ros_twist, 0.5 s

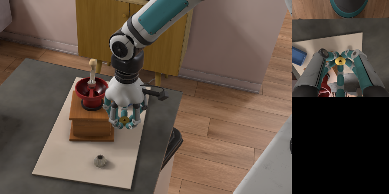R 533 79 152, 0 0 -100, 52 85 0, 22, tips 0 -19 146, 18 -6 146, 12 15 146, -11 16 146, -19 -5 145. Camera 68 660 868, 43 -63 -65, -78 -62 7

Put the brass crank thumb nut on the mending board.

twist: {linear: {x: -0.033, y: 0.005, z: -0.197}, angular: {x: -0.01, y: 0.02, z: -0.56}}
gripper: {position: 0.007}
thumb: {thumb_x: 0.000, thumb_y: 0.000, thumb_z: 0.000}
index: {index_x: 0.000, index_y: 0.000, index_z: 0.000}
middle: {middle_x: 0.000, middle_y: 0.000, middle_z: 0.000}
ring: {ring_x: 0.000, ring_y: 0.000, ring_z: 0.000}
little: {little_x: 0.000, little_y: 0.000, little_z: 0.000}
